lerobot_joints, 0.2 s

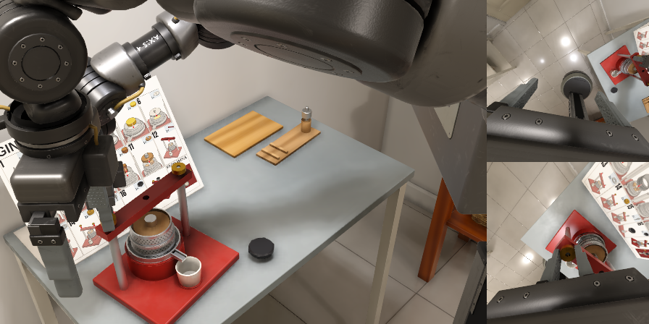R joints 85 -11 -127 33 -64 26 -53, 647 -66 216, 0 0 -100, 24 -97 0, 27. L joints 131 29 -127 95 -73 34 150, 547 283 518, 0 0 -100, 0 -100 0, 110. Torso joints 937. Base. Camera 375 672 909, 2 -79 -61, -100 -1 -2
{"right_j1.pos": 84.8, "right_j2.pos": -11.2, "right_j3.pos": -127.0, "right_j4.pos": 32.6, "right_j5.pos": -64.2, "right_j6.pos": 26.3, "right_j7.pos": -52.5, "right_grip.pos": 25, "left_j1.pos": 130.7, "left_j2.pos": 28.8, "left_j3.pos": -126.8, "left_j4.pos": 94.9, "left_j5.pos": -72.5, "left_j6.pos": 33.5, "left_j7.pos": 149.8, "left_grip.pos": 100, "t1.pos": 937.0, "forward.pos": 0.0, "left.pos": 0.0, "turn_left.pos": 0.0}

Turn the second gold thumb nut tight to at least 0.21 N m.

{"right_j1.pos": 82.5, "right_j2.pos": -12.4, "right_j3.pos": -121.0, "right_j4.pos": 25.9, "right_j5.pos": -69.4, "right_j6.pos": 22.3, "right_j7.pos": -28.8, "right_grip.pos": 17, "left_j1.pos": 130.6, "left_j2.pos": 28.9, "left_j3.pos": -126.8, "left_j4.pos": 95.0, "left_j5.pos": -72.5, "left_j6.pos": 33.4, "left_j7.pos": 149.8, "left_grip.pos": 100, "t1.pos": 937.8, "forward.pos": 0.0, "left.pos": -0.1, "turn_left.pos": 0.0}
